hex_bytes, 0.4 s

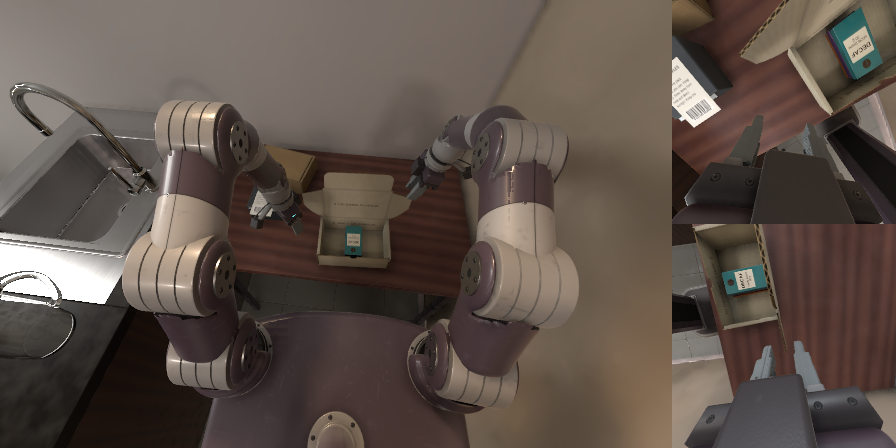R 226 609 504, -24 97 6, 7 -4 100, 29. L -132 676 435, 9 99 8, 65 1 -76, 57. Base. Head 3 57. Camera 1619, 0 84 54, 100 0 0

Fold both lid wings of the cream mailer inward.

8067FE7FF800800800B0989060A6827338AAD05763800800800800800
